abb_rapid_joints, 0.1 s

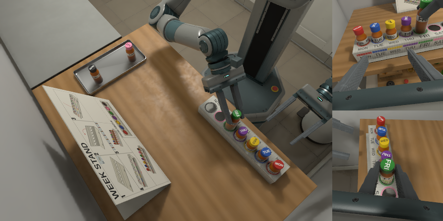R joints 55 10 -59 105 -130 72 11, 603 177 112, 30 67 -68, 91 -41 0, 35. L joints -17 43 4 141 -153 52 20, 519 321 65, 87 -24 -44, -27 -96 0, 96. Torso joints 664. Base. Camera 981 245 835, -31 -33 -89, -65 76 -5
T_ROB_R: MoveAbsJ [55.0,10.4,-59.4,105.2,-130.1,71.5,10.7], vmax, fine, tool0;
T_ROB_R: g_MoveTo 35.2;
T_ROB_L: MoveAbsJ [-16.6,42.7,3.7,140.7,-153.5,51.7,20.0], vmax, fine, tool0;
T_ROB_L: g_MoveTo 96.2;
Set_torso [664.2];
Set_base [0.0,0.0,0.0];

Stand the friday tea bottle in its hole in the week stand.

T_ROB_R: MoveAbsJ [54.3,10.5,-59.7,104.9,-130.6,70.8,10.3], vmax, fine, tool0;
T_ROB_R: g_MoveTo 11.5;
Set_base [-0.1,0.0,0.0];
